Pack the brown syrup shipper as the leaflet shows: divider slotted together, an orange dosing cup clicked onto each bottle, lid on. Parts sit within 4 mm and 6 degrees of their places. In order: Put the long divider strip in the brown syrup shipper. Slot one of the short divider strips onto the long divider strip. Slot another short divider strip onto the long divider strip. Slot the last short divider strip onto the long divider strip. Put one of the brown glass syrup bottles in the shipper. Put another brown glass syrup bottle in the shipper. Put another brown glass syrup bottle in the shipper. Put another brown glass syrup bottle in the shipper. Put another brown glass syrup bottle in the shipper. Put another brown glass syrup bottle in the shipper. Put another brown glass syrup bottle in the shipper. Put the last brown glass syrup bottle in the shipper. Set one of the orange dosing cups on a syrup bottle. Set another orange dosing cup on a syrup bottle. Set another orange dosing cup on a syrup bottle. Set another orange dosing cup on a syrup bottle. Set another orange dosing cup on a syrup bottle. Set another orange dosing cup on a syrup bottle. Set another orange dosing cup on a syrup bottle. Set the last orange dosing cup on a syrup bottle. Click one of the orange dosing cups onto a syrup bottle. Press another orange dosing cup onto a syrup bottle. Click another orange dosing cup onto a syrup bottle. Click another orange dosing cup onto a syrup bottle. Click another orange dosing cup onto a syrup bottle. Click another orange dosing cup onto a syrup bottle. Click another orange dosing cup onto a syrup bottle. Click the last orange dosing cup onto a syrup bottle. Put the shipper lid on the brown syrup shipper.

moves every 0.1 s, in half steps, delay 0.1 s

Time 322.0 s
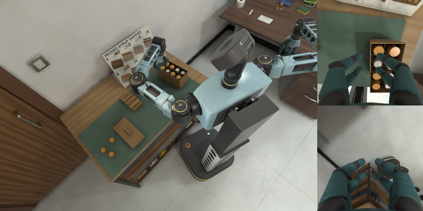C561 R686745467500600500515500401020t519482631i519518631m481518631r481482631e676678391 L476743458497600503565500576028t519521631i519477631m481475631r481521631e452688387

L430484381497500496500i500502500
L430492381
L432500381494500497500
L432504381
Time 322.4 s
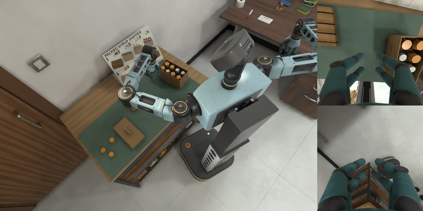C561 R686745466500600500514500401020t519482631i519518631m481518631r481482631e676679391 L463740438499600503565499576025t519521631i519479631m481479631r481521631e439687367

L432508381
L430508379
L430512379
L430514379
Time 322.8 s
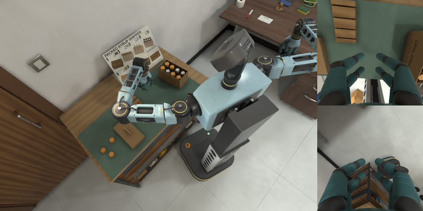C561 R686745466500600500514500401020t519482631i519518631m481518631r481482631e676679391 L451741417499600501565500576025t519521631i519479631m481479631r481521631e434687344

L432514381
L432516381
L432518383
L432518383
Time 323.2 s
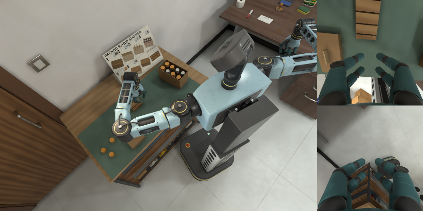C561 R686745466500600500514500401020t519482631i519518631m481518631r481482631e676679392 L438744396500600501565500576025t519521631i519479631m481479631r481521631e437687322

L434518381498500500500
L434518381
L434520383498500500500
L433522385e550492434
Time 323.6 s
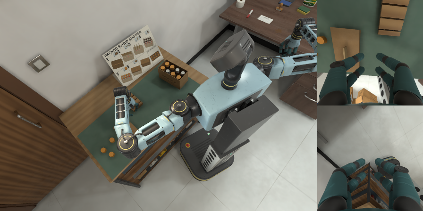C561 R686745466500600500514500401020t519482631i519518631m481518631r481482631e676679391 L424748372500600501566499576025t519521631i519479631m481479631r481521631e447685300

L431522385e547496445
L433524385e544498453
L433524385e539496462
L433526385e529498473
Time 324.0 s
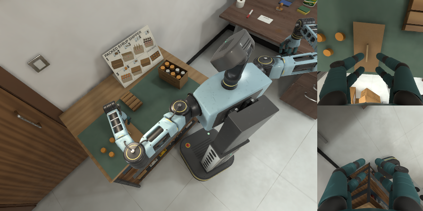C561 R686745466500600500514500401020t519482631i519518631m481518631r481482631e676678392 L413752355500600501565499576025t519521631i519479631m481479631r481521631e454684292

L433528385e522500481
L435532387e518504484
L435536389
L438538394
